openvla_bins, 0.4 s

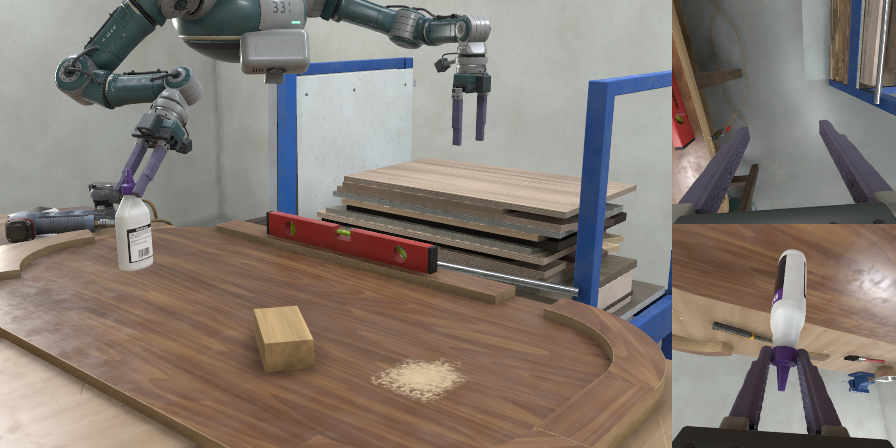R -353 -61 1347, -32 84 -43, 89 11 -44, 29. L 288 -188 1702, 0 97 25, 67 -19 72, 80. Camera 500, 0 -97 -25

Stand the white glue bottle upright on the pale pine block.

131 127 125 128 126 128 73 128 128 128 128 128 128 255
